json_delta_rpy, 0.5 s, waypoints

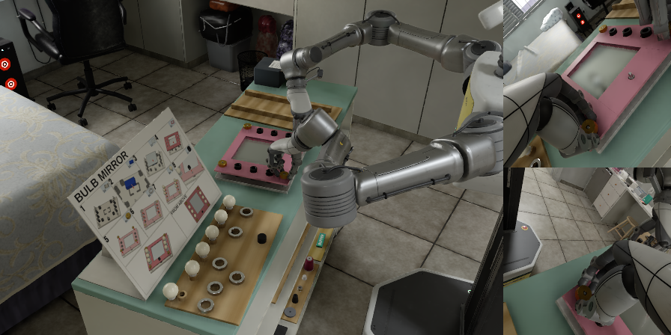R 581 -95 878, 1 -2 -100, -47 88 -2, 18, tips 16 33 134, 26 68 135, 6 67 134, -11 44 66. L 571 134 877, -1 1 -100, -95 30 1, 19, tips 15 -32 134, 26 -66 135, 7 -69 135, -11 -44 70. Base. Camera 242 1255 1740, 29 -76 -59, -93 -36 -1

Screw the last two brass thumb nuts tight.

{"right": {"position": {"x": -2.1, "y": -0.8, "z": 0.5}, "rotation": {"roll": 0.8, "pitch": -0.1, "yaw": -51.9}, "grip": 0.03, "thumb": {"thumb_x": 0.1, "thumb_y": 14.6, "thumb_z": -4.9}, "index": {"index_x": -2.2, "index_y": -8.0, "index_z": -2.0}, "middle": {"middle_x": 0.1, "middle_y": -5.3, "middle_z": -2.2}, "ring": {"ring_x": 0.0, "ring_y": 1.2, "ring_z": -4.7}}, "left": {"position": {"x": 1.2, "y": 2.3, "z": 0.4}, "rotation": {"roll": -0.8, "pitch": 0.1, "yaw": -51.9}, "grip": 0.03, "thumb": {"thumb_x": 1.0, "thumb_y": -16.0, "thumb_z": -5.0}, "index": {"index_x": -1.9, "index_y": 9.3, "index_z": -3.2}, "middle": {"middle_x": -0.2, "middle_y": 8.3, "middle_z": -2.2}, "ring": {"ring_x": 0.0, "ring_y": 0.0, "ring_z": -5.9}}, "base": {"forward": -0.1, "left": 0.0, "turn_left": 0.0}}
